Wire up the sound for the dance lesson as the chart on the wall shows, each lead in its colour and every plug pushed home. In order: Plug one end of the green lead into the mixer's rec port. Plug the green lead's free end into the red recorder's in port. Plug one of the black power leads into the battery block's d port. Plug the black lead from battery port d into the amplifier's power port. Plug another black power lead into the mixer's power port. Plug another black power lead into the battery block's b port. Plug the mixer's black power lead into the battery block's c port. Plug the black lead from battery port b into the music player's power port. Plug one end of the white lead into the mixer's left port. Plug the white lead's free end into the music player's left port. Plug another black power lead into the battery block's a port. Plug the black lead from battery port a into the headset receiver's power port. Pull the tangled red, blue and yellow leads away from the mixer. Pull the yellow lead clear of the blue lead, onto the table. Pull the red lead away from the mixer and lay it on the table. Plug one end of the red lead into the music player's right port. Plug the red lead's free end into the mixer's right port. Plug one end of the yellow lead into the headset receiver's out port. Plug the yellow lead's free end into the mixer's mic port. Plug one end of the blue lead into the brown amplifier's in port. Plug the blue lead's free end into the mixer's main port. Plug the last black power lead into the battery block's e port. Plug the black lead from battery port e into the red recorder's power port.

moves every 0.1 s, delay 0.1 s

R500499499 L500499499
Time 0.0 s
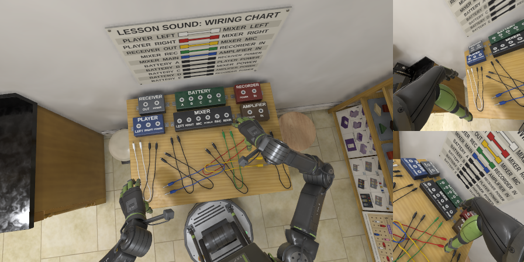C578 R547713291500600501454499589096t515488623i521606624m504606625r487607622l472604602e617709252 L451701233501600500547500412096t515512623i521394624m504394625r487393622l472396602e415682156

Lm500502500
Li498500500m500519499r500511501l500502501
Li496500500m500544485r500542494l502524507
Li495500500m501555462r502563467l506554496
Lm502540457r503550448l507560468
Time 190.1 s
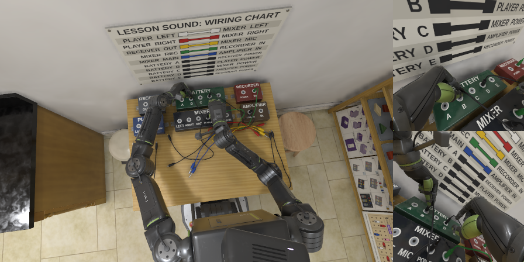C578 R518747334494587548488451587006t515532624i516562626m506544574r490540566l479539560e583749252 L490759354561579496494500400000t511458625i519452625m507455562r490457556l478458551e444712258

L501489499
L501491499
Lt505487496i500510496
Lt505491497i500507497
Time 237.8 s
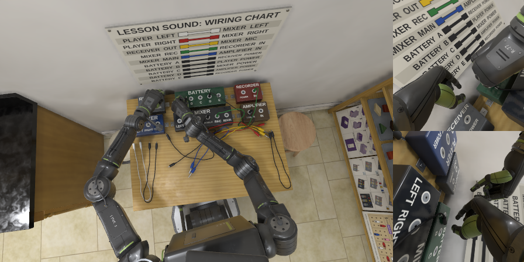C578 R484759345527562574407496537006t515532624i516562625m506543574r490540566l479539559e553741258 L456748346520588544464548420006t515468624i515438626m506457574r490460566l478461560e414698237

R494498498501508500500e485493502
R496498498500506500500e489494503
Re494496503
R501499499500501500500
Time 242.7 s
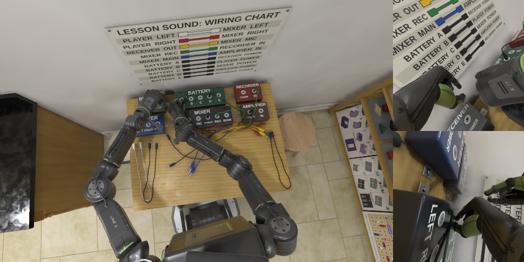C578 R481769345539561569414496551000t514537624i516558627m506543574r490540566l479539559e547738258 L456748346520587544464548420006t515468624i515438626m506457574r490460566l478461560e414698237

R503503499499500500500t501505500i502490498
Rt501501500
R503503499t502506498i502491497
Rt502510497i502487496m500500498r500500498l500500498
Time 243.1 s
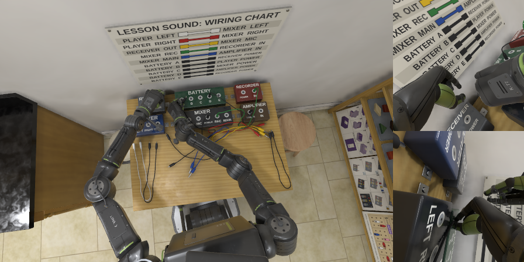C578 R481769345539561569414496552000t514539625i516556627m506543574r490540566l479539559e547738259 L456748346520588544464548420006t515468624i515438626m506457574r490460566l478461560e414698237

Rm500500497r500500497
Rm500500497l500500497
Rm500500497r500500497
Rm500500497l500501498
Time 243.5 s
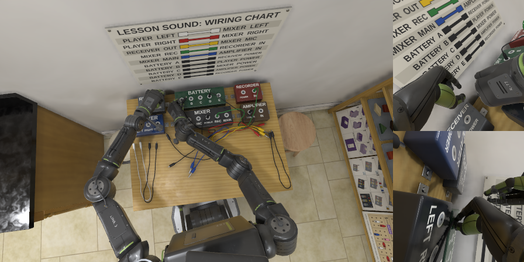C578 R481769345539561569414496551000t514540625i516554626m506543571r490540563l479540557e547738259 L456748346520588544464548420006t515468624i515438626m506457574r490460566l478461560e414698237

Rr500501498
R503502499
R503500499
R503497499
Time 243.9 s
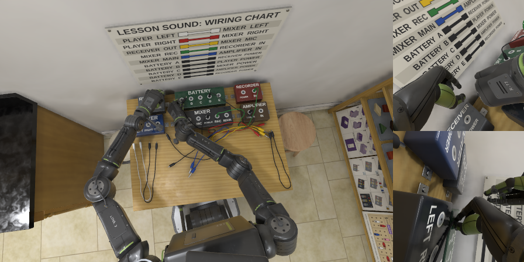C578 R481769345539561569414496551000t514540625i516554626m506544569r491541561l479540555e547738259 L456748346520587544464548420006t515468624i515438626m506457574r490460566l478461560e414698237

R503493499
R502489499
R501487499t502508497i502490497m500501498r499501499l500500499
R501488500r499501498l500500498
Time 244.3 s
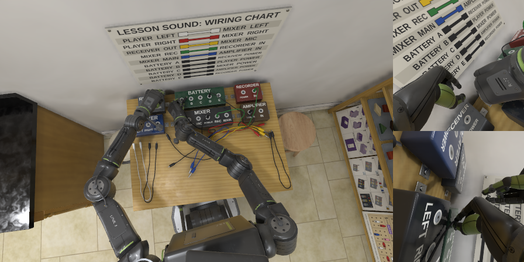C578 R481767345539562568414497552000t514540625i516554626m506543568r491541561l479541555e547738259 L456748346520588544464548420006t515468624i515438626m506457574r490460566l478461560e414698237

R501488500m500500498
R501491499
Ri501490497m500500499r500500499
hold
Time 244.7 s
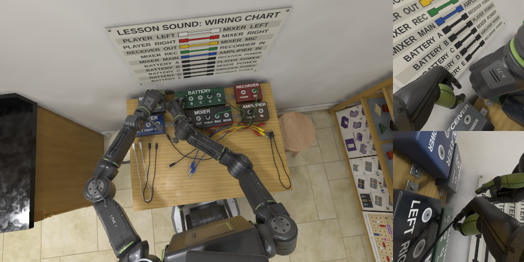C578 R481763345539562568414497552000t515539625i517553626m506544566r490542559l478541553e547737260 L456748346520588544464548420006t515468624i515438626m506457574r490460566l478461560e414698237

hold
R502495499 L501496498
R502492499 L501494498
R503489500499501501500 L500493498
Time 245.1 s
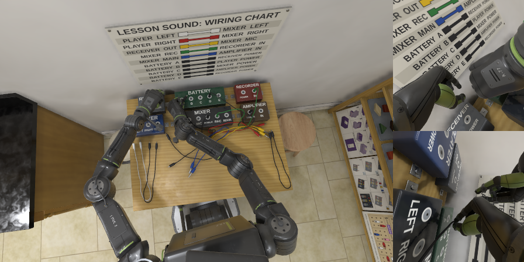C578 R481762345539562568415497552000t515539625i517553626m506544566r490542558l478540553e548737260 L456747346520588544464548420006t515468624i515438626m506457574r490460566l478461560e413698237

R504486500497502502500 L500494498499500501500
R506482500495503503500 L499493498498499501500
R509479500493504504500 L499493498
R513476500490505507500 L498493497499499501500
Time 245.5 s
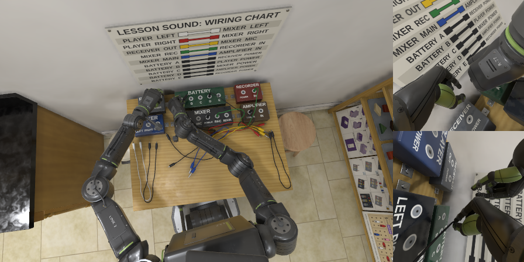C578 R483757345539566565416497554000t515539625i517553626m506544566r490542558l478540553e548735261 L455745346519588543464547419006t515468624i515438626m506457574r490460566l478461560e413695237

R515473500487507509500 L496493497498499501500
R518471501483509512500 L496492498498499501500
R518472500481511515500t501510497r500501499e501482514 L495494497497499501500
R516473500480511517500e504480516 L495494497497499502500
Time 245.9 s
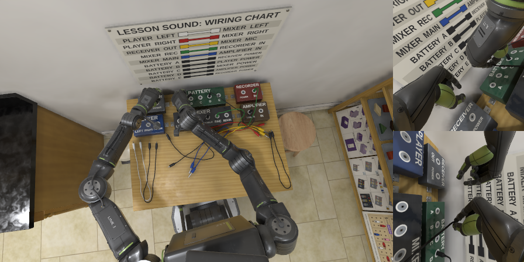C578 R488747345535582546422497563000t515539625i517553626m506544566r490542558l478540553e548731265 L453743346518589541464545418006t515468624i515438626m506457574r490460566l478461560e412692237

R514476500480511518500e506479516 L495494497497499502500
R512480501481512519500m500500499e509480514 L494494497497499501500
R510482503482512520500e512481513 L493495497497499502500
R508487504482512521500e508487509 L494496497497499502500
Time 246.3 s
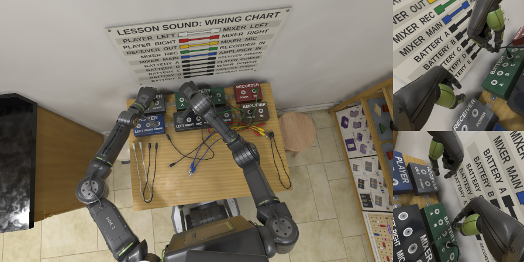C578 R493737344515598516435498576000t514539625i516553626m506544565r490542558l478541553e552723271 L450741345516592537465540415006t515468624i515438626m506457574r490460566l478461560e411688237

R507491506483513523500e505494504 L494497497497498501500
R506496509485513524500e509497503 L494498498497498501500
R506501512486512524500e509500502 L494500498497499502500
R505510514487511524500 L496502497497500501500
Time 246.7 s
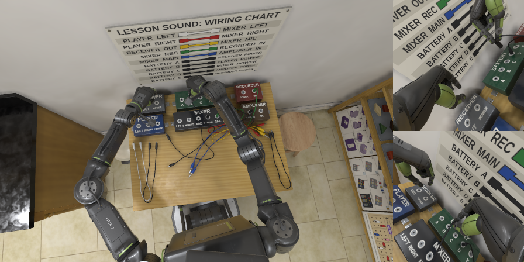C578 R495734346481598491451499587000t514539625i516553626m506544565r490542558l478541553e556720274 L446740344513594533466535413006t515468624i515438626m506457574r490460566l478461560e411686237

R505518515489511523500 L496502497498499501500
R504526512492510518500 L497503498499499501500
R503531509495507513500 L498504498
R502530505498504508500 L499505498499500500500
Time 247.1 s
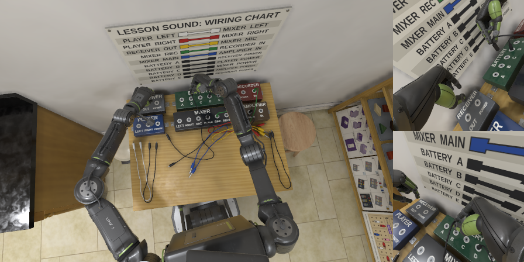C578 R495740352449584480466501594000t515539625i516553626m506544565r490542558l478541553e558724272 L444742344511595530466532411006t515468624i515438626m506457574r490460566l478461560e411687237

R501525502499502505500 L500504498
R501519500 L501503498
R501513499 L500503498
R501506499
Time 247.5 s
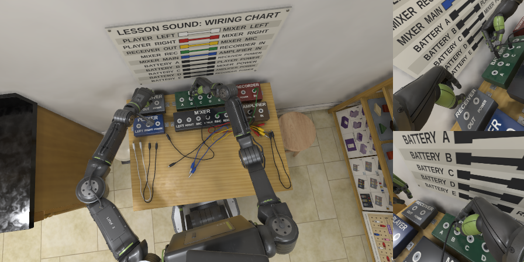C578 R495752354441578480469501595000t515539625i516553626m506544565r490542558l478541553e557728270 L444744344511595529466531411006t515468624i515438626m506457574r490460566l478461560e412688237

L501500498
R501499498
hold
hold
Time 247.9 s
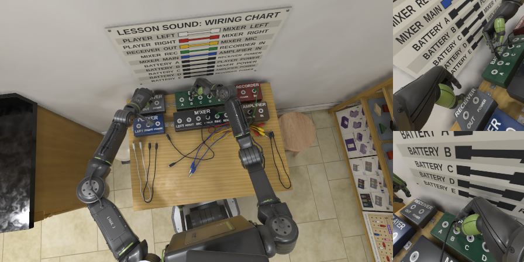C578 R495754354441578480469501595000t514539625i516553626m506544565r490542558l478541553e557728269 L443745344511595529466531411006t515468624i515438626m506457574r490460566l478461560e412689237

hold
hold
L501498498
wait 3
R500499499 L507498493500496501500
L512499487500493501500e506463504
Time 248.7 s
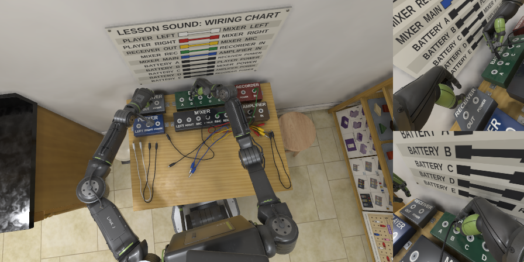C578 R495754354441578480469501595000t514539625i516553626m506544565r490542558l478541553e557728269 L444745344511595529466531411006t515468624i515438626m506457574r490460566l478461560e412689237

R500499499 L512498487500493500500e509464506
L510499489500494500500e509477505
R500500499 L511501488499496499500e502495502
L510501489499496499500e494508496
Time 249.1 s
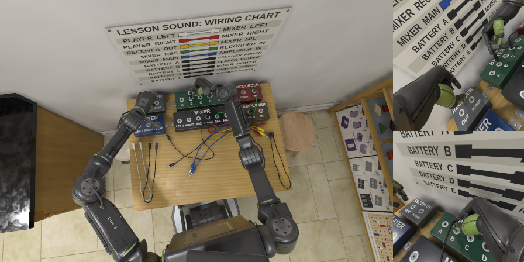C578 R495754354441578480469501595000t514539625i516553626m506544565r490542558l478541553e557728270 L448745340507595530474531408006t515468624i515438626m506457574r490460566l478461560e414675238

L508500490500495500500
L508498491501495500500
R500499499 L513499486500493500500
R500500499 L524500477500487500500
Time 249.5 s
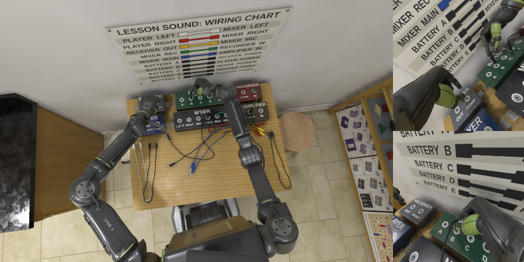C578 R495754355441578480469501595000t514539625i516553626m506544565r490542558l478541553e557728270 L451745336506595530481531407006t515468624i515438626m506457574r490460566l478461560e410680236

R500500499 L531499472500483500500
R500500499 L529498473501483500500
L525499477501486501500
R500500499 L520500482500490501500
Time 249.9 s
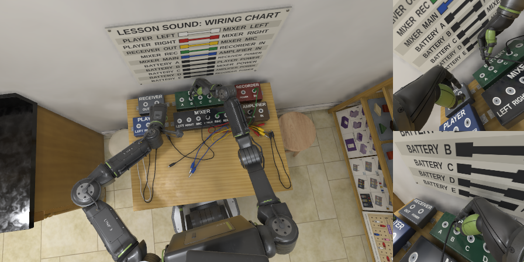C578 R495755355441578480469501595000t514539625i516553626m506544565r490542558l478541553e556727270 L462746326500595531502531405006t515468624i515438626m506457574r490460566l478461560e409687235

R499500500 L513500487499493500500
L506500493
hold
L500499499
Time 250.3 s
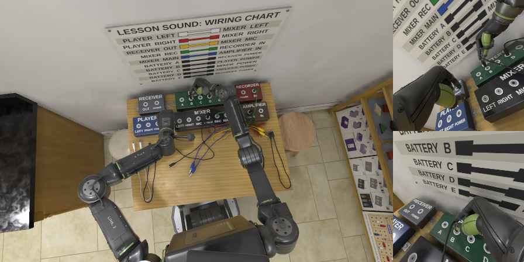C578 R495756355441578480469501595000t514539625i516553626m506544565r490542558l478541553e556727270 L468746320496595530513531406006t515468624i515438626m506457574r490460566l478461560e412689238

hold
R501498498
hold
L500499500
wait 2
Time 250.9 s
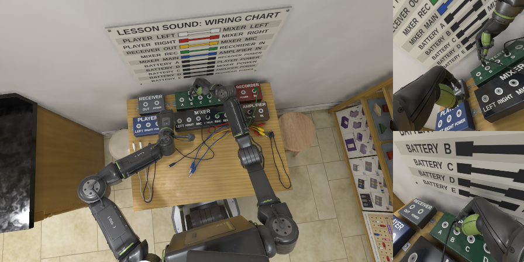C578 R495755355441578480469501595000t514539625i516553626m506544565r490542558l478541553e556727270 L468746321496595530512530406006t515468624i515438626m506457574r490460566l478461560e412689238

hold
R501501499
R502504499
R501504499
R501502499
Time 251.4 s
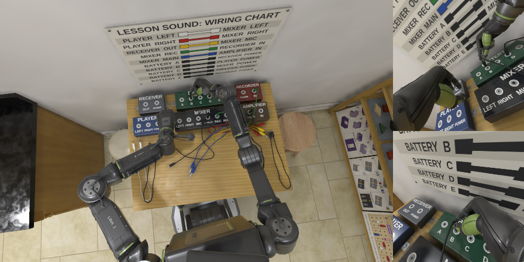C578 R495757355441578480469501595000t514539625i516553626m506544565r490542558l478541553e556727270 L468746321496595530512530406006t515468624i515438626m506457574r490460566l478461560e413689238

R500501499
R500502498
R500503496
R500503494
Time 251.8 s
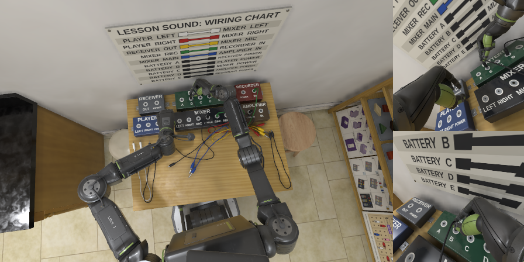C578 R495758355441578480469501595000t514539625i517553626m506544565r490542558l478541553e556727270 L468746321496595530512530406006t515468624i515438626m506457574r490460566l478461560e413689238

R501503495
hold
Rm500500501
Rr500500501 L500500499
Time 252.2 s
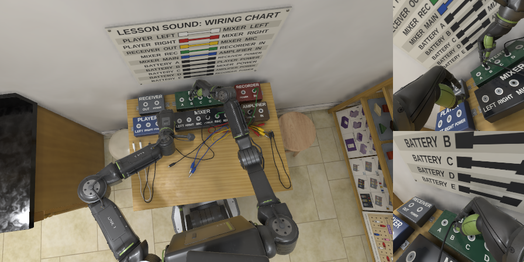C578 R495758354441578481469500595000t515539625i517553626m506544565r490542558l478541553e556728269 L468746320496595530512530406006t515468624i515438626m506457574r490460566l478461560e413689238

Rm500500502r500499501l501500501
R500503497r500499502 L500499499
R501505497m500500502
R501507497l500500501
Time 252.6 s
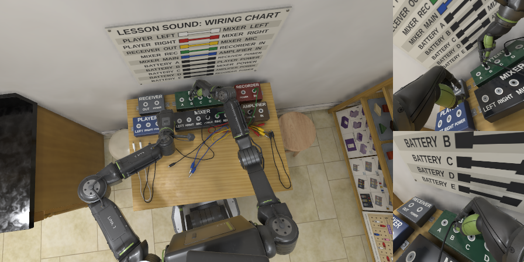C578 R495759354441578481469500595000t515539625i517553626m506544567r490542559l479540554e556728269 L468746320496595530512530406006t515468624i515438626m506457574r490460566l478461560e412689238

R501507497
R501507497
hold
hold
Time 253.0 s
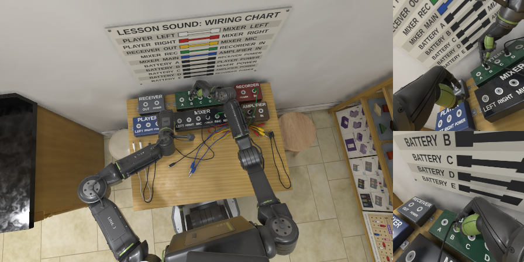C578 R495759354440578481469500595000t515539625i517553626m506544568r490541560l478540555e556729269 L468746320496595530512530406006t515468624i515438626m506457574r490460566l478461560e412689238

R501508497
R501509496
R501511496
R501512497
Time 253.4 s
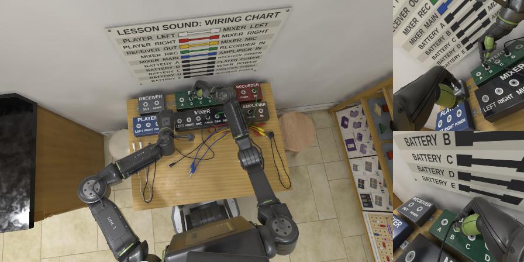C578 R495759354440578481469500595000t515539625i517553626m506544568r490541560l478540555e556729269 L468746320496595530512530406006t515468624i515438626m506457574r490460566l478461560e413689238

R501513497
R502515497
R502516496t500512496i501489496
R502516496t500511497i501490497
